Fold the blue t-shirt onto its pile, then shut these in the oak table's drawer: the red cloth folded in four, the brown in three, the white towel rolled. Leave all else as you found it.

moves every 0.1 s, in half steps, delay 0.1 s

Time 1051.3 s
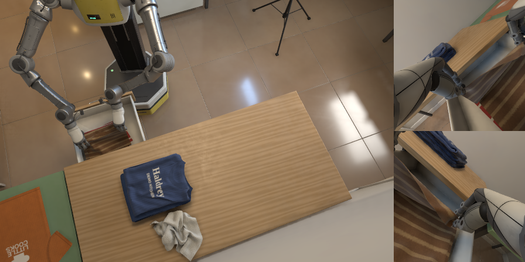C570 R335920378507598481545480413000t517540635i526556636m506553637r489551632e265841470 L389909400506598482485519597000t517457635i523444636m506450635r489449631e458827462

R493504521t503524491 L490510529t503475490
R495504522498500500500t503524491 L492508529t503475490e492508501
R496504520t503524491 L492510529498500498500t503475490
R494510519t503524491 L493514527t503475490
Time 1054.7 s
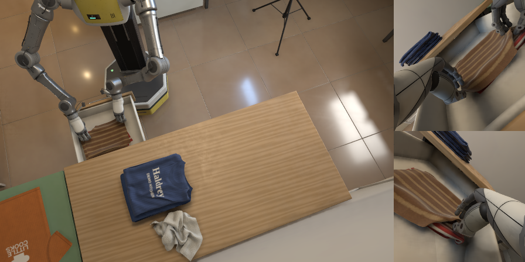C570 R328938398508597477545476414018t516534634i524568635m507567636r488567632e259859490 L379937427507598481485520597014t516464635i525434636m506434636r489435631e449849471

R497496510t499492500i500507500m500508500r500509500 L499498506504500502500t499508500i500492500m500492500r500491500
R497498508502500500500t498490500i500510500m500511500r500510500 L499498506504500502500t499508500i500492500m500492500r500492500
R499498508t498490500i500509500m500510500r500510500 L501500506504498502500
R499496508502500500500 L501500506504498502500
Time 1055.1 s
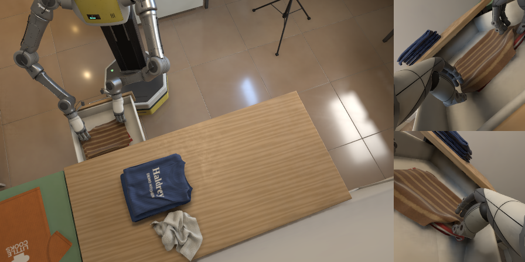C570 R327938399508597479545478413034t514526634i525576635m507576635r488576632e257858490 L379937428506598483485517597029t515472635i525427635m506427635r489426631e449849471

R499498510 L501498506504500500500
R499496510502500502500t500500499i500499500m500499500r500499500 L499498506504502500500
R497494512504500502500t500498500i500502500m500502500r500502500 L499498508504500502500t500502500i500499500m500499500r500499500
R494494515506500503500 L501496508506500503500e500492496
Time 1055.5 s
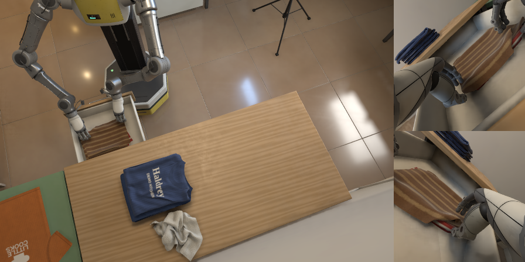C570 R326937401507598481545480413042t514521634i525580635m507580635r489581632e256856490 L378938429504599487485514598031t515473634i525425635m506425635r489425631e450849471

R494494519506500503500 L501494508e501490494
R494492519506500501500 L501494508504500500500
R494492519506500501500t500499500i500501500 L501496508504500500500
R494492517506500503500 L499494508504500502500i500499500m500499500r500499500
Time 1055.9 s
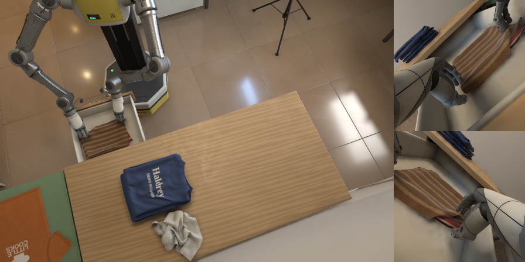C570 R324936405506599485545484412047t513520634i525582635m507583635r489583632e253853490 L378937431504599490485510598034t514474634i525425635m506425635r489424631e450848470

R497486512 L499486506t500501500
R501478508504500502500 L502478502
R501476506e492470481 L502474500
R501474506504500500500 L502472500
